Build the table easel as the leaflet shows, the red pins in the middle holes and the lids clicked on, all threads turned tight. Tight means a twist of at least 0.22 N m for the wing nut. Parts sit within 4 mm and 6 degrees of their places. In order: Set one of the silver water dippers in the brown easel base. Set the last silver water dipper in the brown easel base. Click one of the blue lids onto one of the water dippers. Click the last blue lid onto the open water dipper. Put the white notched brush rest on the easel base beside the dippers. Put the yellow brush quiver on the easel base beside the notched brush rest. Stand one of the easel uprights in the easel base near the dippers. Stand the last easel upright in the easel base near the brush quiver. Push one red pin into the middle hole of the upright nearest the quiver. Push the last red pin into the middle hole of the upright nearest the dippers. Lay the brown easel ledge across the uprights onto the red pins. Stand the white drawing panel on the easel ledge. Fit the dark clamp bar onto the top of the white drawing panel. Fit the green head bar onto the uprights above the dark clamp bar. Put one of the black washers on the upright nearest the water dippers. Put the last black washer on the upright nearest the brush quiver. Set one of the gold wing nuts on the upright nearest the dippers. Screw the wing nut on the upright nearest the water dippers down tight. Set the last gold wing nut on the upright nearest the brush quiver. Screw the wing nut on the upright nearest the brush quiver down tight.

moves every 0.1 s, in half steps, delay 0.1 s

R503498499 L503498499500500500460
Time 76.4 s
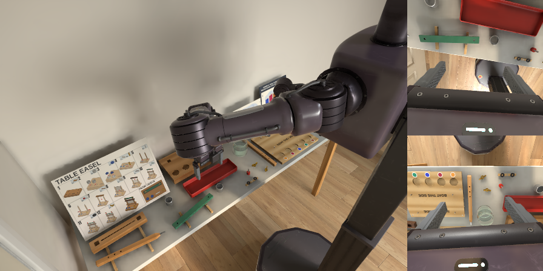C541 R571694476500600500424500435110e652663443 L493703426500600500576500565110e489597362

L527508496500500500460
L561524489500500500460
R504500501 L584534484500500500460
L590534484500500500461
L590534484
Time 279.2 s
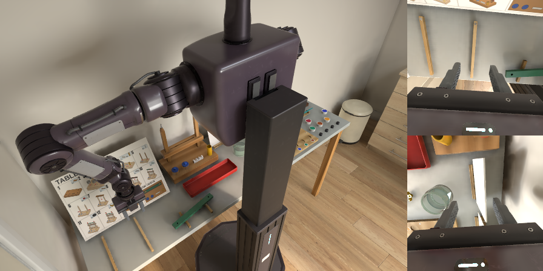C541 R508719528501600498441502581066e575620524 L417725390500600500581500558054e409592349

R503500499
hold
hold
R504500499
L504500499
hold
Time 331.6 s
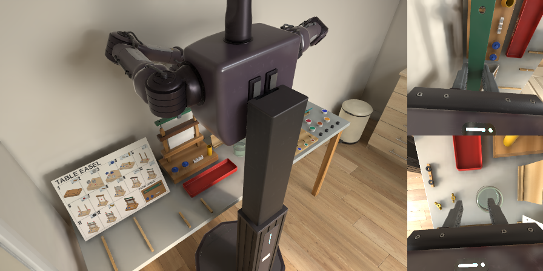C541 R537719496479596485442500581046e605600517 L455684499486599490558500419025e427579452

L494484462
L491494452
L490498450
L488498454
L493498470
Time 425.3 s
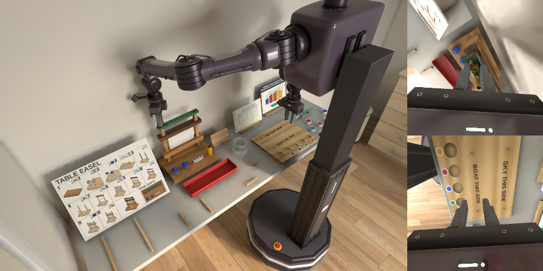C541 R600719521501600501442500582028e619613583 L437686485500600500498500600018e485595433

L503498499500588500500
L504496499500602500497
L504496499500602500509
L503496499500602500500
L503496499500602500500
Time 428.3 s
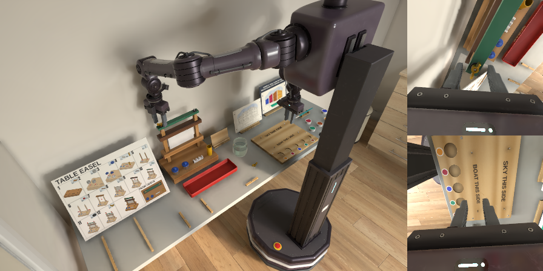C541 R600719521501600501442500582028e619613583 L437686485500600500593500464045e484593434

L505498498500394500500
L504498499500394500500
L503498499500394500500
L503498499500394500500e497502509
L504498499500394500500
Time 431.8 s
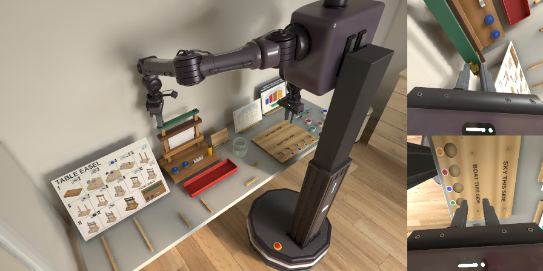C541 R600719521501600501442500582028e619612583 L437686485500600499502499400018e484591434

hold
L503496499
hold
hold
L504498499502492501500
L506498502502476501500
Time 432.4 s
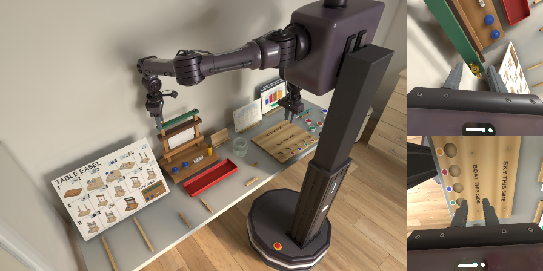C541 R600719521501600501442500582028e619612583 L437686485500600499502499400046e484591434

L504498499500450500500
L504498499500420500500
L504498499500400500500e497500508
L503498499500394500500
L502496501500394500500
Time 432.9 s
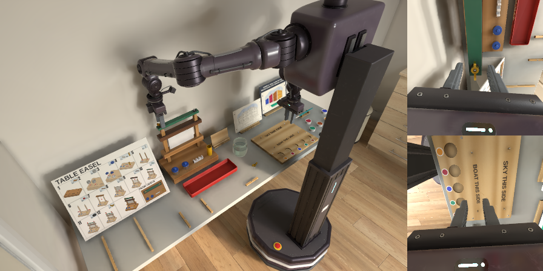C541 R600719521501600501442500582028e619613583 L437686485500600500557500418046e484592434

L504498499500394500500
L504498499500394500500
L504498499500394500500
L504498499500394500500
L503498499500396500500
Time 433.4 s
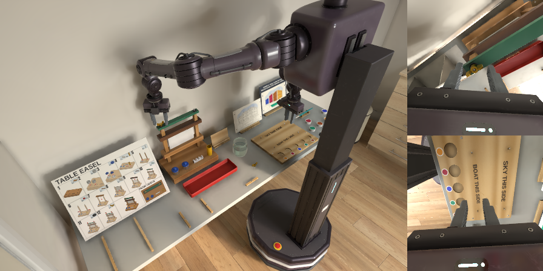C541 R600719521501600501442500582028e619613583 L437686485500600500599500515046e485594433

L503498499500396500500e497500509
L504498499500394500500
L504496501500394500500
L505498498500394500500
L503498499500410500472
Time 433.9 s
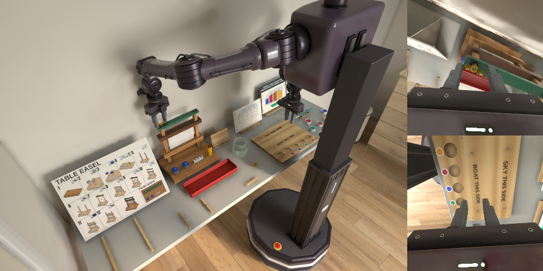C541 R600719521501600501442500582028e619612583 L437686485500600500549500587046e485595434

L503498499500436500500
L504498499500462500500
hold
L504496499500520500500
L503496499500564500500
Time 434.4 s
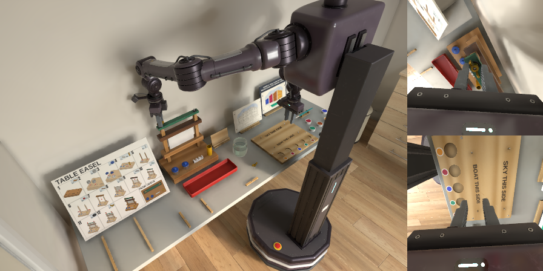C541 R600719521501600501442500582028e619612583 L437686485501600500501500600018e485596433

L503496499500594500497
L504496501500602500500e500492506
L504498501500602500500
L504498499500604500500
L504498499500604500500
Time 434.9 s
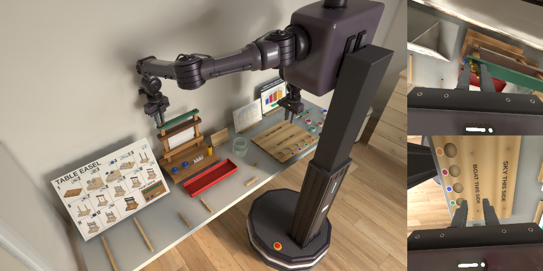C541 R600719521501600501442500582028e619613583 L437686485501600500571500570016e484594434

L503498499502602501500
L504498499502602501500
L504498499500602500503e496488511
L504496499500602500500
L502496501500604500500
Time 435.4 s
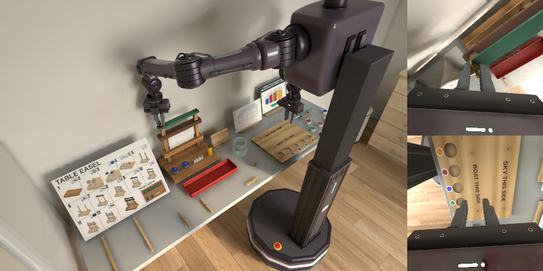C541 R600719521501600501442500582028e619613583 L437686485501600500598499480016e484593434

L504498499500604500500
L504498499500602500500
L504498499500602500497
L504498499502602501500
L504498499502580501527
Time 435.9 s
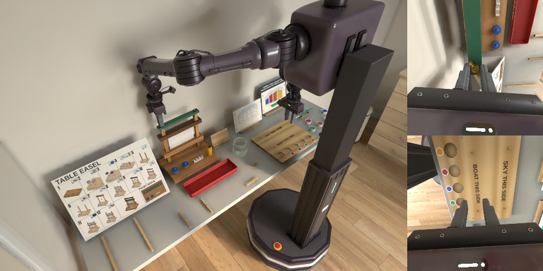C541 R600719521501600501442500582028e619613583 L437686485501600499537499407019e484592435

L503498499500538500500
hold
hold
hold
hold
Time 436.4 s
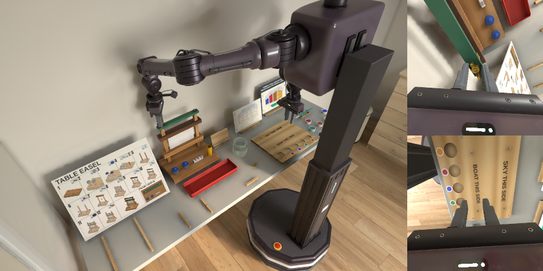C541 R600719521501600501442500582028e619613583 L437686485501600500502500400030e484591434

hold
hold
L504496499500490500500
L504498499500476500500
L504498499499450502500
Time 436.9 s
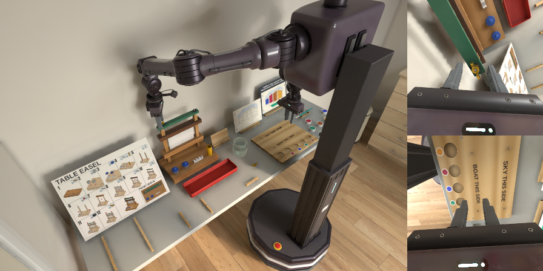C541 R600719521501600501442500582028e619613583 L437686485501600500510500401046e484591434

L503498499499420502500
L503498499500400500500
L503498499500394500500e497504509
L504498499500394500500
L504496499500396500500
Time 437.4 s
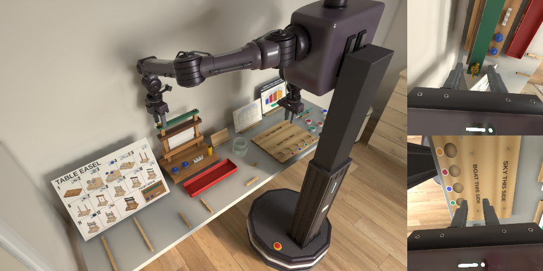C541 R600719521501600501442500582028e619613583 L437686486500600500585500447046e484593434

L505498498500396500500
L504498499499394502500
L504498499500394500500e497502508
L504498499500394500500
L502496501500394500500
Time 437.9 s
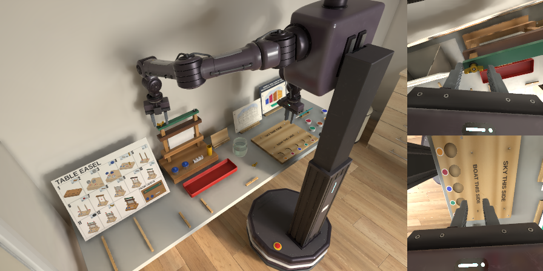C541 R600719521501600501442500582028e619613583 L437686485500600500590500543046e484594434

L504498499500394500500
L504498499500394500500
L503498497500394500500
L503498499500410500460
L504498499500436500460
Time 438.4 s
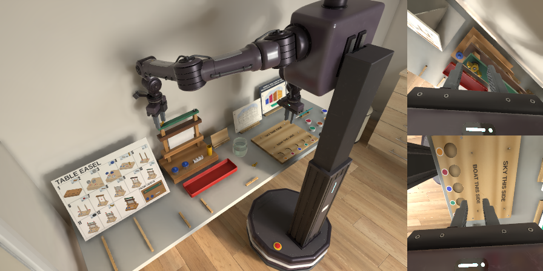C541 R600719521501600501442500582028e619613583 L437686485501600500522500598046e485595433

L504498499500462500460
hold
L503498499499502502469
L504498499499512502500e497494508
L504498499500514500500
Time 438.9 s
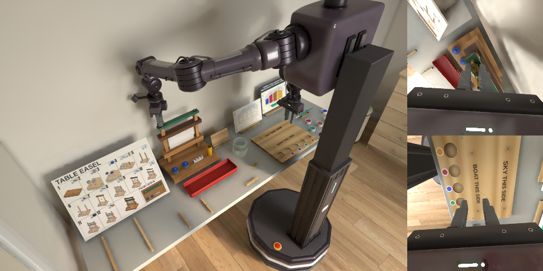C541 R600719521501600501442500582028e619612583 L437686485500600500502500600013e485595433

hold
hold
hold
L504498499500530500500
L504498499500554500500
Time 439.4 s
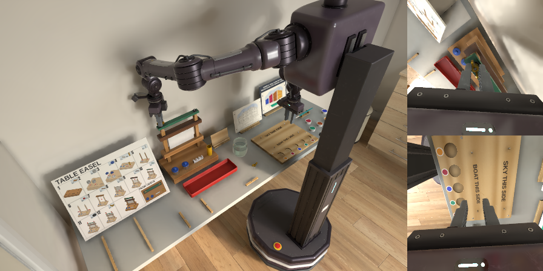C541 R600719521501600501442500582028e619612583 L437686485500600500514500599013e485595433

L504498499500540500500
hold
hold
L504498501500530500500
L504498501500554500500
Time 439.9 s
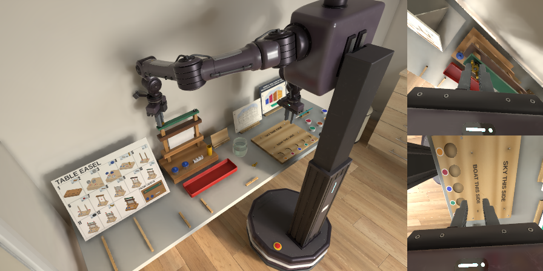C541 R600719521501600501442500582028e619612583 L437686485500600500534500594013e485595433

L506498500500540500500
hold
hold
L504498501500502500517
hold
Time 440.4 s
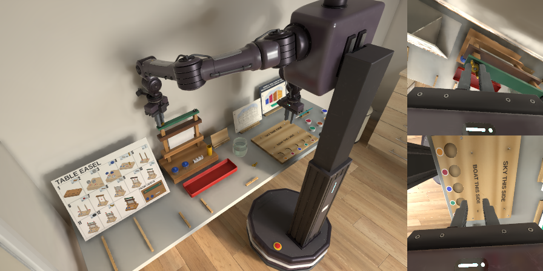C541 R600719521501600501442500582028e619612583 L437686485500600499554500584013e485595434

hold
hold
hold
hold
L503494497
L505476498
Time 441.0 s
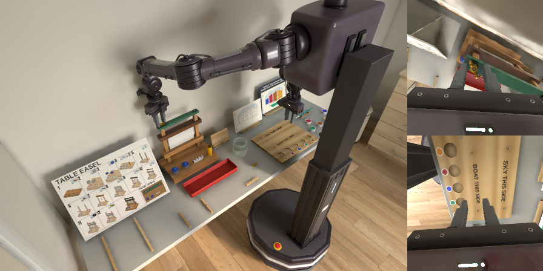C541 R600719521501600501442500582028e619612583 L437686486500600499555500584030e484595434

L504458499
L504452499
L503454499
L503470499
hold
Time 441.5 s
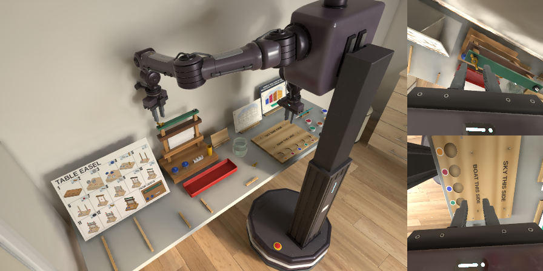C541 R600719521501600501442500582028e619612583 L437676485500600500555500584030e485592432

hold
hold
L535486497500516500500
L566476497500532500500
L578486495502536501500
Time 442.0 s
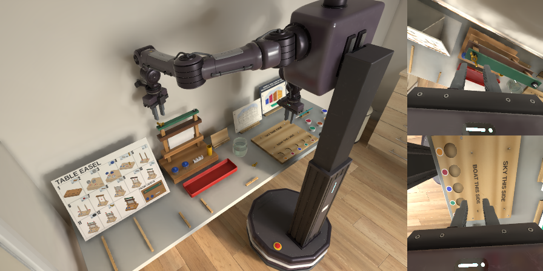C541 R599719521501600501442500582028e619612583 L441674485500600499561500579030e486591427

L578508495502536501500
L573528496500536500500
L571540497498536499500
L573548498501536498500
L573550496501534498500
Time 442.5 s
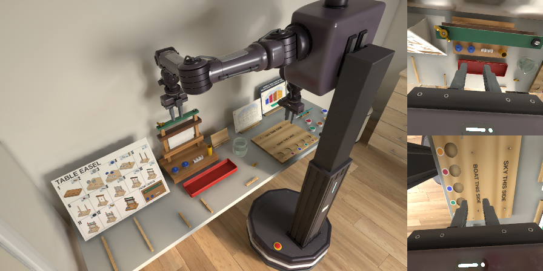C541 R600719521501600501442500582028e619612583 L462680484500600499585501553030e490591419

L574550494500534500500
L575550496500536500500
L575550496500536500500
L573552496500536500500
L572552495502536501500
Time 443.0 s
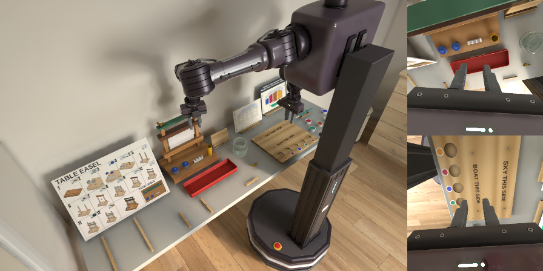C541 R600719521501600501442500582028e619612583 L480693483500600499597500525030e491592418

L573550496502536501500
L575550496500536500500e488512521
L575550498500536500500
L570548499500534500500
L574552494500534500500
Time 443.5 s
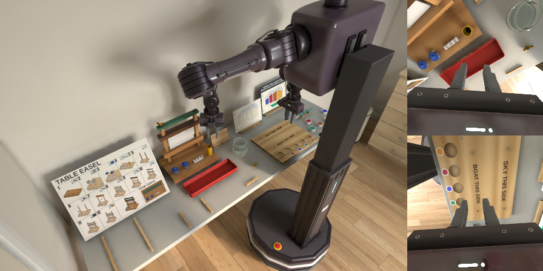C541 R600719521501600501442500582028e619613583 L499708482500600500599500490030e489596422

L573552496500536500500
L573550496500536500500
L573550496500536500500
L573550496500536500500
L573550496502534501500e500544549
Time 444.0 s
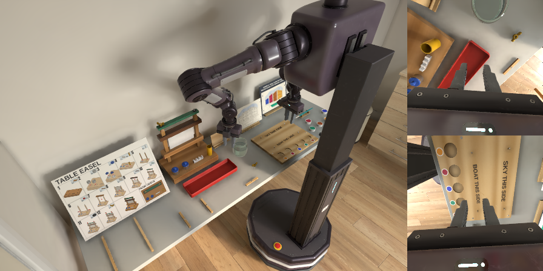C541 R600719521501600501442500582028e619613583 L519723481500600499590500457030e487606432

L573550496502534501500
L573550496500536500500
L573552496500536500500
L572552495500536500500
L570548494500534500500
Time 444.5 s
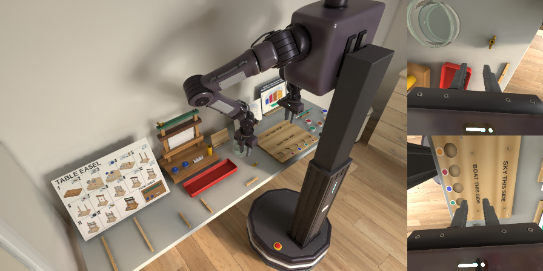C541 R600719521501600501442500582028e619613583 L539738480500600500570500429030e489620445

L554534497500524500500
L534522499500516500500
L515510499
hold
L503498499
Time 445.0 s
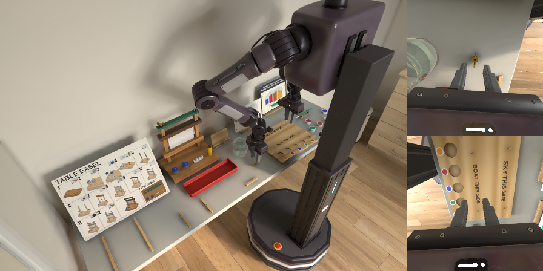C541 R600719521501600501442500582028e619613583 L551746479499600500554500416030e494629454

hold
L503502499
L502520501e506508515
L502540501500502500500
L501544503
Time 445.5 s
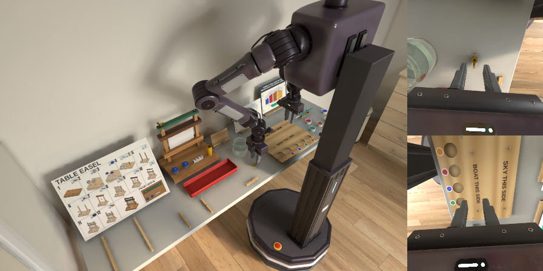C541 R600719521501600501442500582028e619613583 L551748479500600500554500416030e494630455

L503540499
L503532499
L503522499
L500510500
hold
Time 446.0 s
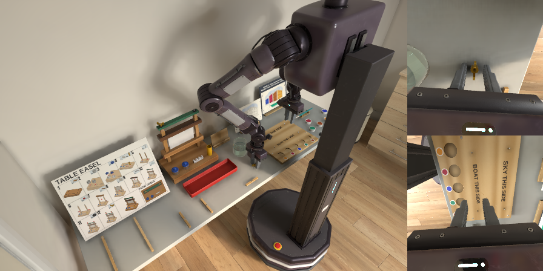C541 R600719521501600501442500582028e619613583 L551759479500600500553500415030e498635458

hold
hold
hold
L501500498
hold
L501500498
hold
hold
L500500500500500500470
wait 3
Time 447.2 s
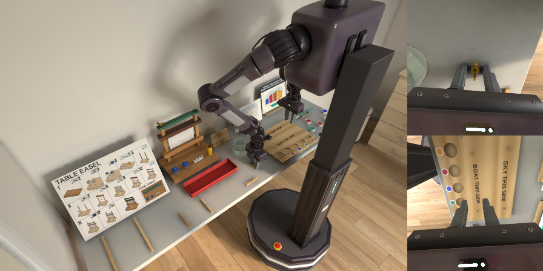C541 R600719521501600501442500582028e619613583 L551759479500600500553500415020e498635458

L503500499
hold
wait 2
L502476501
L497452501500496500500
L480440508500486500500e471460479
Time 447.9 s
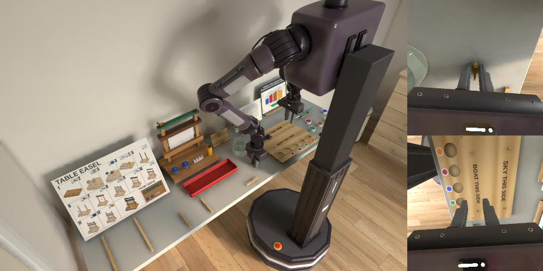C541 R600719521501600501442500582028e619613583 L551755480500600500554500416014e496632456

L465436515500476500500e471454475
L455438520500468500500e473454467
L450440523500466500500e476456466
L450440523500464500500
L450440523500464500500
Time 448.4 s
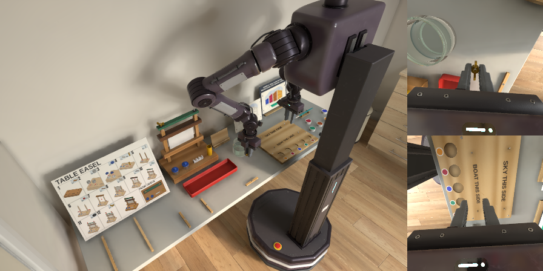C541 R600719521501600501442500582028e619613583 L540740484500600500572500430014e490622449

L450442523500464500500
L450442523499466502500
L450440523499466502500
L450440523500464500500
L450442523500464500500
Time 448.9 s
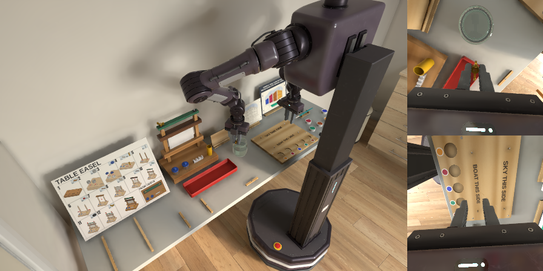C541 R600719521501600501442500582028e619613583 L524722491500600500592500462014e486610439

L450442523500464500500
L452440524500466500500
L450440523500466500500
L450440523500464500500
L450440523500464500500e496474501
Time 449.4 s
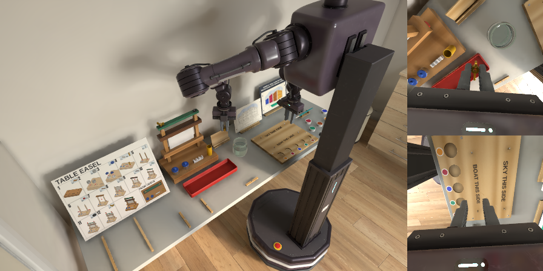C541 R600719521501600501442500582028e619613583 L510706498500600501600500495014e485602435

L450440523497464501500
L449440525497464501500
L451442525500466500500
L450442523500466500500
L450440521500464500500
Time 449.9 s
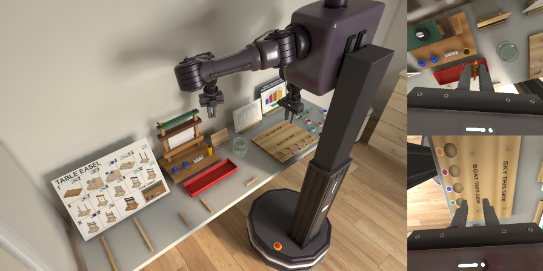C541 R600719521501600501442500582028e619613583 L496691504500600500596500526014e484598436

L455446520500468500500e494478517
L475466512500480500500e495484513
L494488504
hold
hold
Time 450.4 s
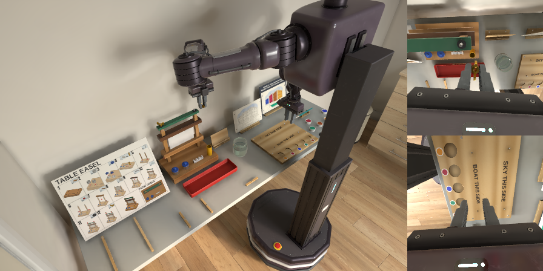C541 R600719521501600501442500582028e619613583 L486680508501600500588499548014e484594437

hold
hold
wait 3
L484476509499486502500e496484511
L464452517499474502500e494474523
L456442523500470500500e494468523
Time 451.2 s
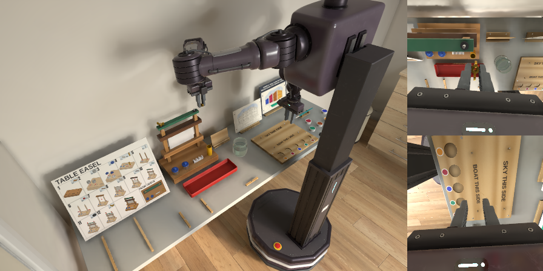C541 R600719521501600501442500582028e619613583 L484677510500600500584500554014e483593438

L459456522500470500500e494468523
L468500514499476502500e496476524
L480542508499484502500e496494524
L492546504
L497532501502498501500
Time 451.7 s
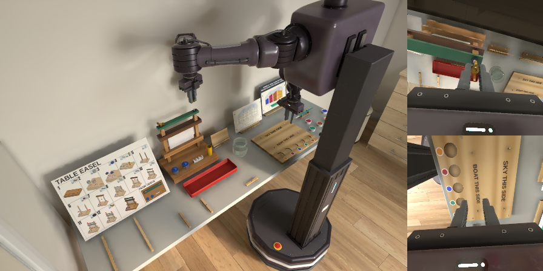C541 R600719521501600501442500582028e619613583 L474678514500600499571500571014e482587445

L502516501
hold
hold
hold
hold
L503498499
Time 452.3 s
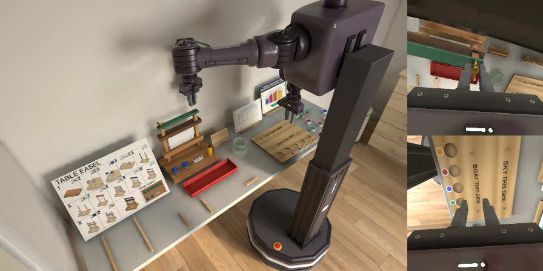C541 R600719521501600501442500582028e619613583 L474680514500600500571500571014e482588445

hold
L506506496
L509512492
L511516491
L511516491498498499500
hold
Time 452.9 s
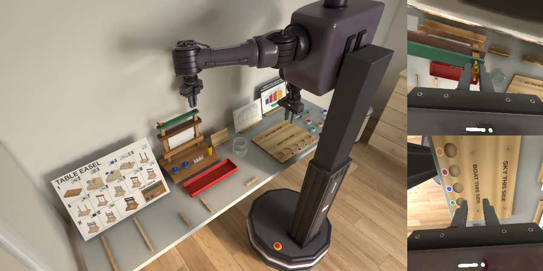C541 R600719521501600501442500582028e619613583 L475683513500600500570500571014e482589444

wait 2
L503498499
hold
L504500499
L504502501501500503500
L504504501
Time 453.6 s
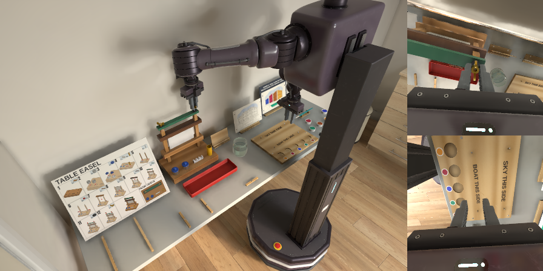C541 R600719521501600501442500582028e619613583 L476684513500600500570500571014e482589444

L503508499
L503510499
L503508499
hold
hold
